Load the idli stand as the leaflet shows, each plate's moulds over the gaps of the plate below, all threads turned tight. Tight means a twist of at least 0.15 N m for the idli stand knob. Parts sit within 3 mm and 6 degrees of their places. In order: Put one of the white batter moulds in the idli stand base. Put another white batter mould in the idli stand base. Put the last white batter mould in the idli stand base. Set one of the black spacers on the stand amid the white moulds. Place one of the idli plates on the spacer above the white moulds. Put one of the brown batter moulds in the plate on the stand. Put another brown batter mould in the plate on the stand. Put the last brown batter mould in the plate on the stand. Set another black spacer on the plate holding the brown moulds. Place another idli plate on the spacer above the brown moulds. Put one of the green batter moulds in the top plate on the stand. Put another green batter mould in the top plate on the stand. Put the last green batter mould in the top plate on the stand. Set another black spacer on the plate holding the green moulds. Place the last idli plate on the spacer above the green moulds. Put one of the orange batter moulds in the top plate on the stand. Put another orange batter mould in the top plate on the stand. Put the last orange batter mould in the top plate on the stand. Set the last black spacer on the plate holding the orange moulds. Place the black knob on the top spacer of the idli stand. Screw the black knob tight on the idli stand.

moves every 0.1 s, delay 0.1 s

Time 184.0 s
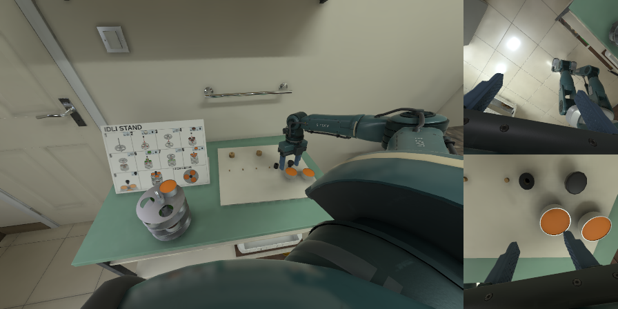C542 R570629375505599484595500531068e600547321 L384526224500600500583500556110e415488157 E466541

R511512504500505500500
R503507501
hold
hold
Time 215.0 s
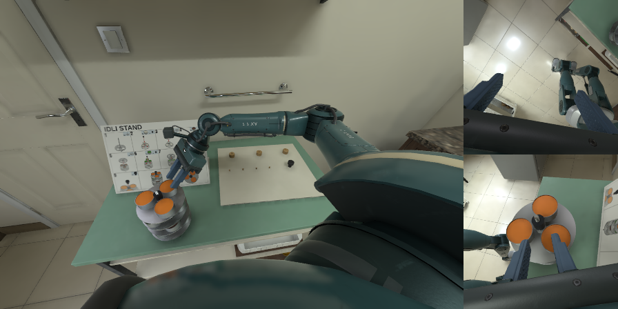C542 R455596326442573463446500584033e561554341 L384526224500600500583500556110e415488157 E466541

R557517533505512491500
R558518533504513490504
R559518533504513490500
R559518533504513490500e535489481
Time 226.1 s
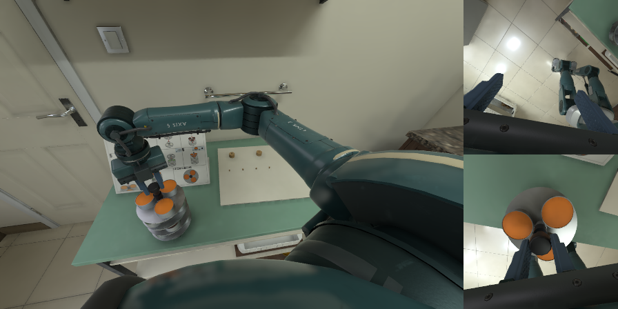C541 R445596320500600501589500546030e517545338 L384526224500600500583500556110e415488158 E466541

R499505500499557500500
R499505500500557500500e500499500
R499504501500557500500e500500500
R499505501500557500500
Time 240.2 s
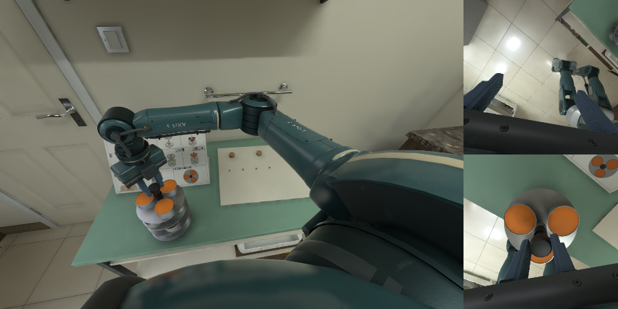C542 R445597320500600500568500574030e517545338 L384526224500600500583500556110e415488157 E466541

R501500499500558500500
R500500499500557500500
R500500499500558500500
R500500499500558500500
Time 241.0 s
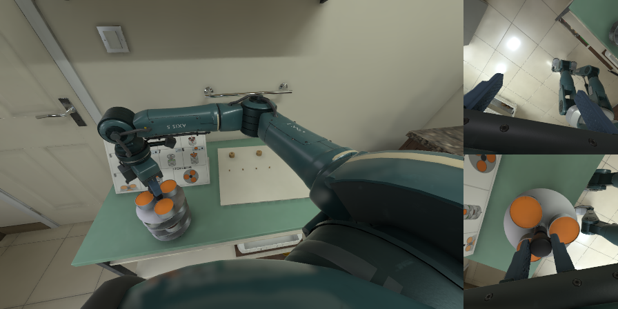C542 R445597320500600500567500426030e517546338 L384526224500600500583500556110e415488157 E466541

hold
hold
R500500500500500500500
R500500500500500500512
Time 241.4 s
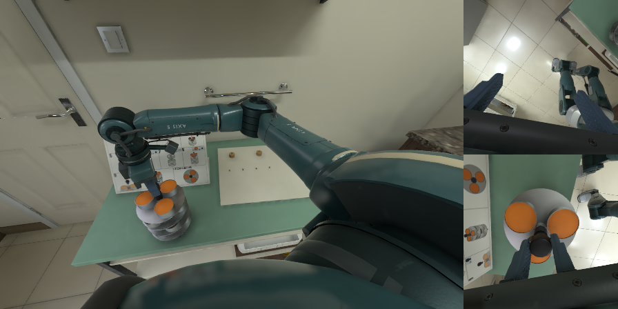C542 R445597320500600500550500413030e517547338 L384526224500600500583500556110e415488157 E466541

hold
hold
hold
R500500500500496500500
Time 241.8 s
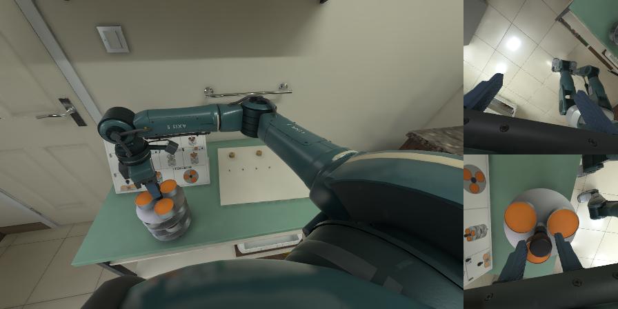C542 R445597320500600500550500413042e517547338 L384526224500600500583500556110e415488157 E466541

R500500500500475500500
R500500500500452500500
R500500500500441500500
R500500500500439500500
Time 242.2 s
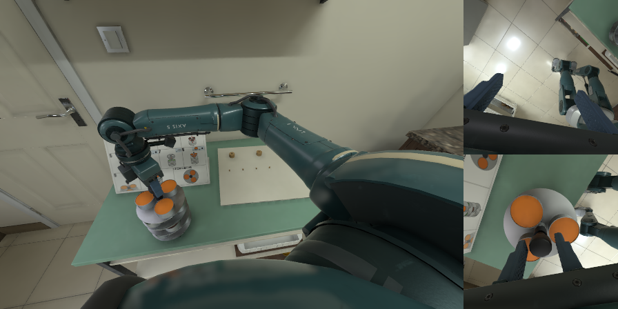C542 R445597320500600500576500435042e517546338 L384526224500600500583500556110e415488157 E466541

R500500500500438500500
R500500500500438500500
R500500500500437500500
R500500500500437500500
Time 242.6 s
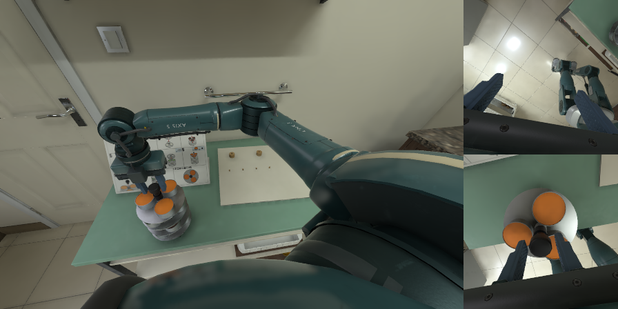C542 R445597320500600500596499529042e517545338 L384526224500600500583500556110e415488157 E466541

R500500500500438500500
R500500500500438500500
R500500500500437500500
R500500500500438500500
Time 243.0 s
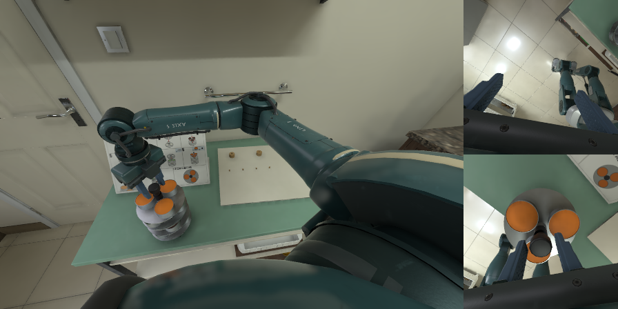C542 R445597320500600501536499593042e517544338 L384526224500600500583500556110e415488157 E466541

R500500500499438500500
R500500500499437500500
R500500500500437500500
R500500500500438500500
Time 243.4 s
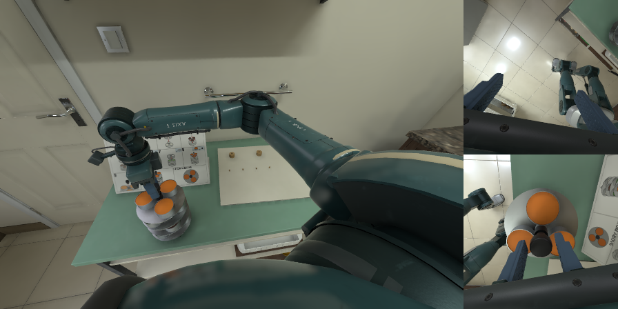C542 R445597320500600500450500587042e517544338 L384526224500600500583500556110e415488157 E466541

R500500500500438500500
R500500500500438500500
R500500500500437500500
R500500500500437500500
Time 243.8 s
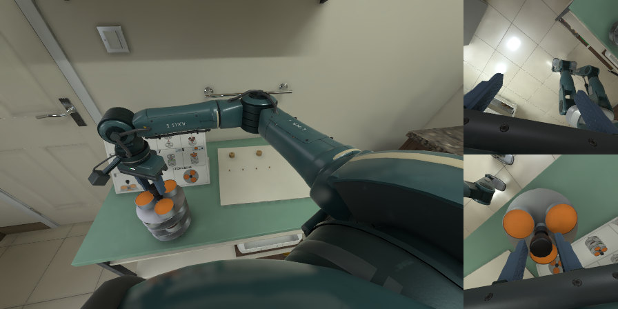C542 R445597320501600500401500515042e517543338 L384526224500600500583500556110e415488157 E466541

R500500500500438500500
R500500500500437500500
R500500500500438500500
R500500500500438500500
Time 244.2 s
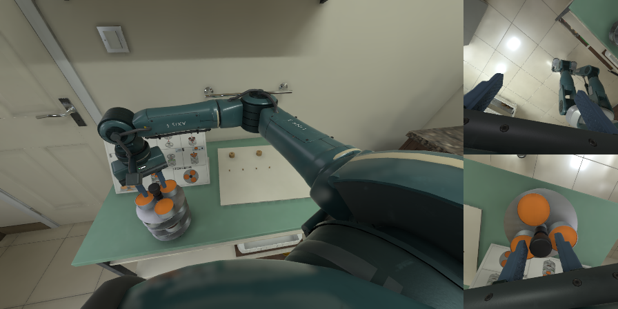C542 R445597320500600501427500432042e517543338 L384526224500600500583500556110e415488157 E466541

R500500500500438500500
R500500500500441500460
R500500500500462500460
R500500500500486500464
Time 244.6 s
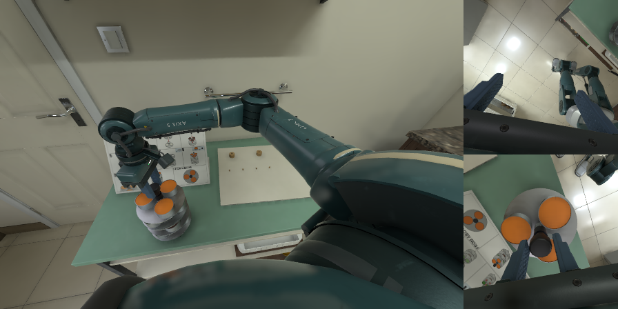C542 R445597320500600500502500400032e517543338 L384526224500600500583500556110e415488157 E466541

hold
hold
hold
R500500500500523500500
R500500500500546500500
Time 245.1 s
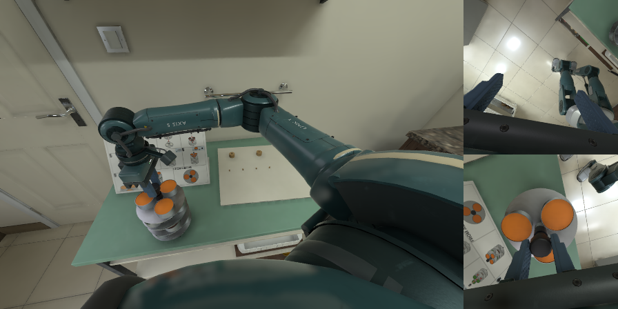C542 R445597320500600500504500400030e517543338 L384526224500600500583500556110e415488157 E466541

R500500500500557500500
R500500500500558500500
R500500500500558500500
R500500500500558500500
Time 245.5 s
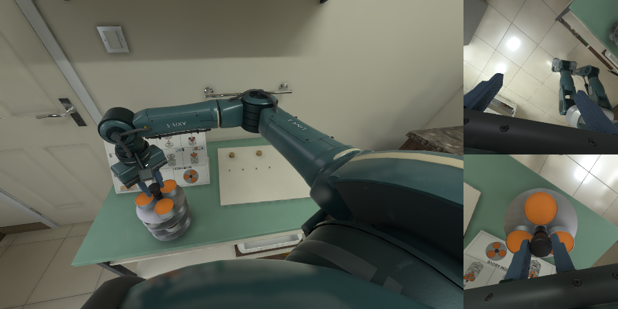C542 R445597320500600501431500428030e517543338 L384526224500600500583500556110e415488157 E466541

R500500500500558500500
R500500500500558500500e500499500
R500500500500557500500
R500500500500557500500
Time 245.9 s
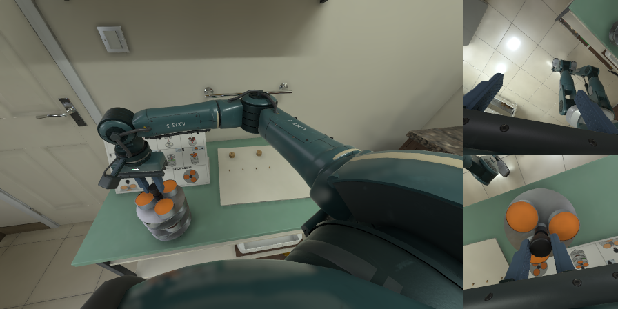C542 R445597320500600501400500503030e517543338 L384526224500600500583500556110e415488157 E466541

R500500500500558500500
R500500500500559500500
R500500500500558500500
R500500500500558500500
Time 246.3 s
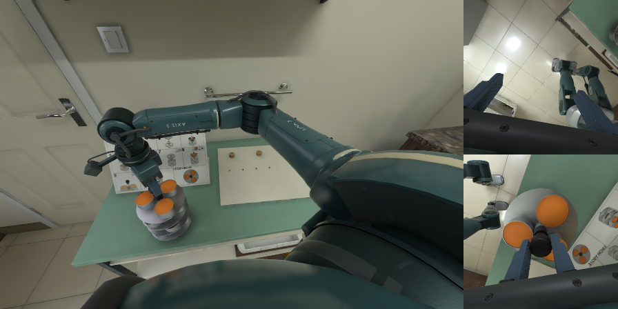C542 R445597320501600500427500568030e517544338 L384526224500600500583500556110e415488157 E466541

R500500500500558500500
R500500500500559500500
R500500500500558500500
R500500500500558500500
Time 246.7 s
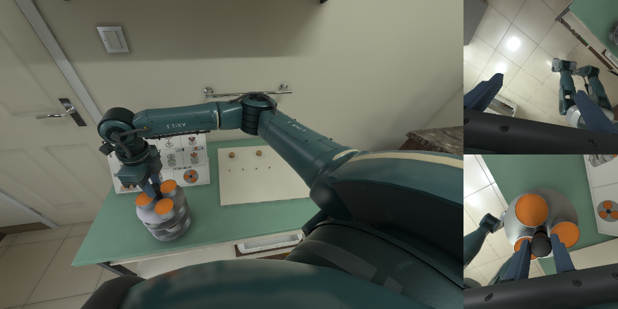C542 R445597320501600500512500599030e517545338 L384526224500600500583500556110e415488157 E466541

R500500500500558500500
R500500500500558500500
R500500500500558500500e500499500
R500500500500557500500
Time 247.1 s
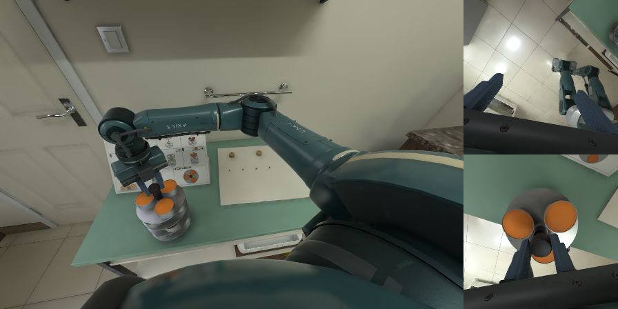C542 R445597320500600500581500558030e517546338 L384526224500600500583500556110e415488157 E466541

R500500500500559500500
R500500500500559500500
R500500500500557500500
R500500500500557500500
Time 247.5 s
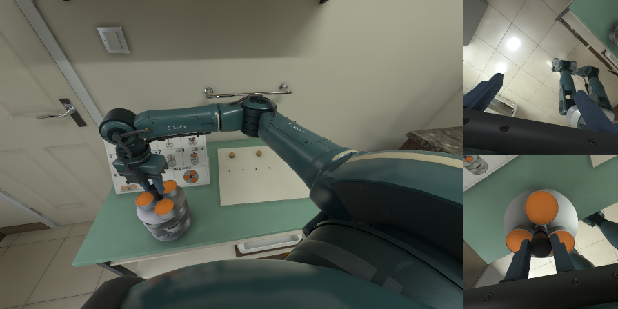C542 R445598320500600500599500488030e517546338 L384527224500600500583500556110e415488157 E466541

R500500500500558500500
R500500500500554500500
R500500500500535500500
hold
